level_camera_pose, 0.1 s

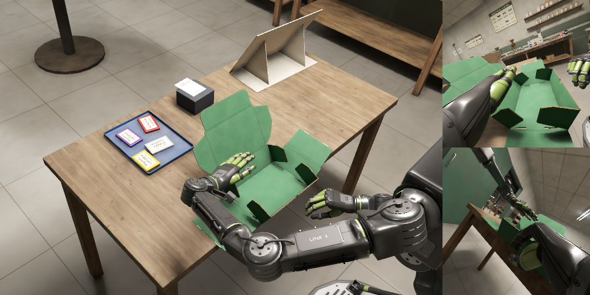R 347 1091 850, -70 71 6, -71 -70 10, 15, tips 15 32 124, 23 62 126, 6 61 125, -10 40 66, -22 39 60. L 114 1013 892, 50 83 24, -35 45 -82, 30, tips 55 -104 74, 27 -144 97, 4 -153 102, -17 -144 97, -39 -121 88. Base. Camera 1921, 3 69 72, 100 -5 0
R587773463430571506429430510015t500500500i500500500m500500500r500500500l500500500 L528753473550583524465545418030t500500500i500500500m500500500r500500500l500500500 B500500500

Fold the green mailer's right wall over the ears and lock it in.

R576773455430571511430429511015i501500500l501500501 L528753473550583524465545418029i500501501l500498497
